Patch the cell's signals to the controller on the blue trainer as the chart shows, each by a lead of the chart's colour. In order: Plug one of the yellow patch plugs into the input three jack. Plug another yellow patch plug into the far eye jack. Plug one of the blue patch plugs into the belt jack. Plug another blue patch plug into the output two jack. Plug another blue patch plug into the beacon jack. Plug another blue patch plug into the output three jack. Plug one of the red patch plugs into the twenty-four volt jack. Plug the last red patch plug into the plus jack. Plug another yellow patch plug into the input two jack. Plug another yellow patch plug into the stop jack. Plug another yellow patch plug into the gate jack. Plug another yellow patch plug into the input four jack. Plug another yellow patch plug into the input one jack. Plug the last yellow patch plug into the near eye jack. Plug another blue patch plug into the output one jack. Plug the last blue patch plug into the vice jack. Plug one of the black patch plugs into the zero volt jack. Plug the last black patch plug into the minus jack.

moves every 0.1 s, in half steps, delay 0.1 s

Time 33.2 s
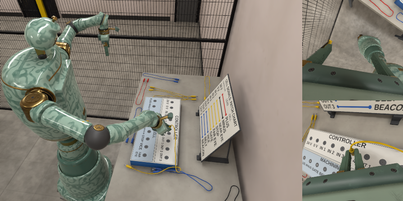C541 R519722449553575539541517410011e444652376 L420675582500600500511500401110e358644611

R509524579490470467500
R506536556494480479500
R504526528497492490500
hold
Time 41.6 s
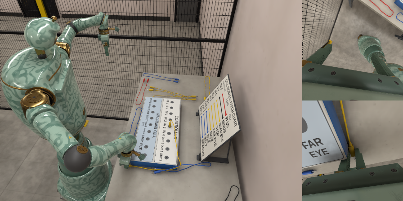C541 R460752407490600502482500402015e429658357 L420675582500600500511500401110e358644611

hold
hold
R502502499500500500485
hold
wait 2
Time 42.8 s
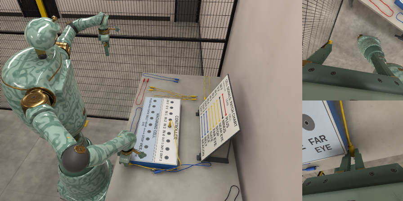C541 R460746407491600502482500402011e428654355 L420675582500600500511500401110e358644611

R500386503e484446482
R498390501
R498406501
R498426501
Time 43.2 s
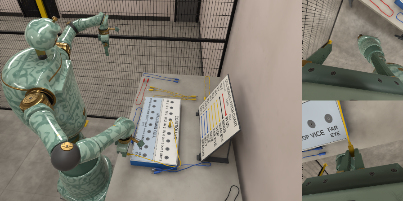C541 R460723407491600502482501402011e424644351 L420675582500600500511500401110e358644611

R499458498
R497486500
hold
hold
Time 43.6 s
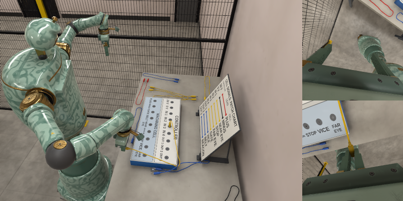C541 R460713407490600502482500402011e422641350 L420675582500600500511500401110e358644611

hold
hold
hold
hold
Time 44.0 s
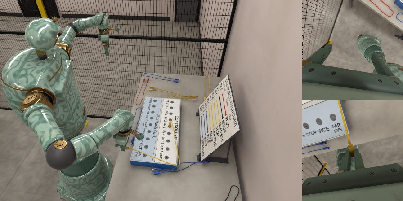C541 R460713407490600502482500402011e422641350 L420675582500600500511500401110e358644611

hold
R504502502507490502500
R511506504512478506500
R517510505519466508500
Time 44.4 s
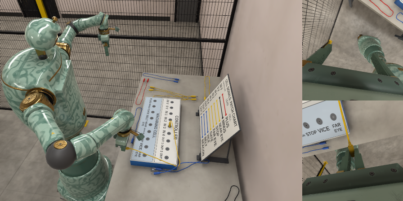C541 R461714407489599505487503401011e423641350 L420675582500600500511500401110e358644611

R519514505527456509500
R521514507533454507500
R518512506537454504500
R518512506540456502500
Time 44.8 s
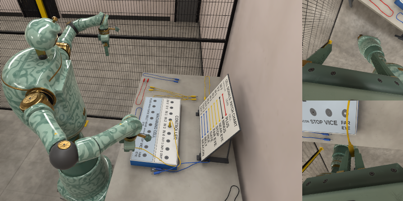C541 R464716409480596517514520403011e424643351 L420675582500600500511500401110e358644611

R518512506543458499500
R518512506543460496500
R517512505545462492500
R517512505547466488500
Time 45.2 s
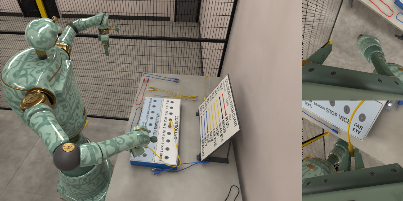C541 R468719410471588538542547422011e426648352 L420675582500600500511500401110e358644611

R518512506547470485500
R518510506549472481500
R516510508551476480500
R517512505550480476500
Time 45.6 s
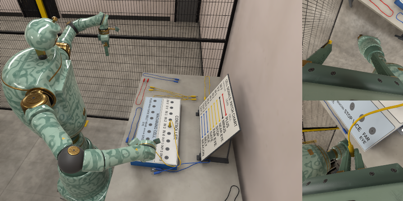C541 R472721411468574559563563455011e427654354 L420675582500600500511500401110e358644611

R517512505549484471500
R518512506549490469500
R516512508549494466500
R518510506547500463500e495536509
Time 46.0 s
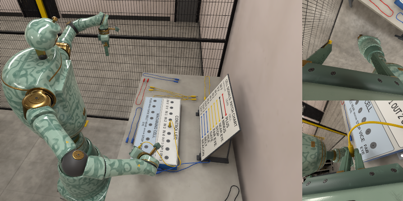C541 R476724413472554579579560487011e427663356 L420675582500600500511500401110e358644611

R518506506545504460500e489534506
R518500506539510456500
R518498506536514456500
R518500506531520455500
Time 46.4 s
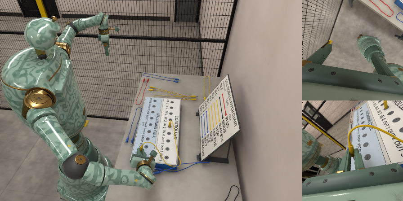C541 R480726414487532594593536501011e425671357 L420675582500600500511500401110e358644611

R518508506526524456500
R515520506519522462500
R512528506513518472500
R507520502506512485500
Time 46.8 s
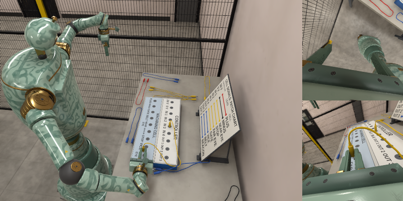C541 R484728415511513599599503489011e419680357 L420675582500600500511500401110e358644611

hold
hold
R498500501
hold
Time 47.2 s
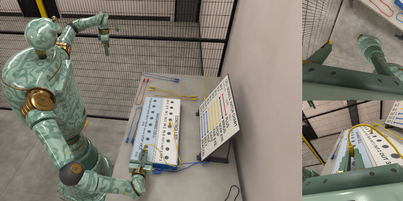C541 R484730415515511598599499485011e418681357 L420675582500600500511500401110e358644611

hold
R500508503
R499518506
R498518504
R500512500502500499500
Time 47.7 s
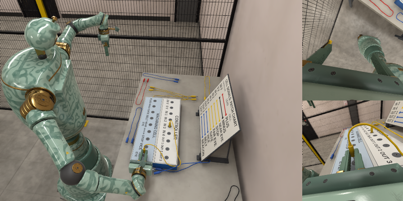C541 R484732416515511598599500485011e419682358 L420675582500600500511500401110e358644611

R500510500
R500510500
R500510500
R500510500
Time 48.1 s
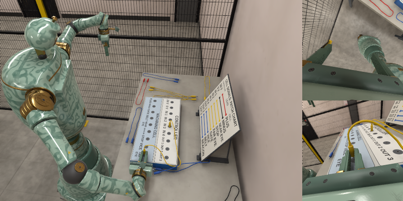C541 R484735416515510598599499485011e419684360 L420675582500600500511500401110e358644611

R500508500
R500506500498500501500
hold
hold
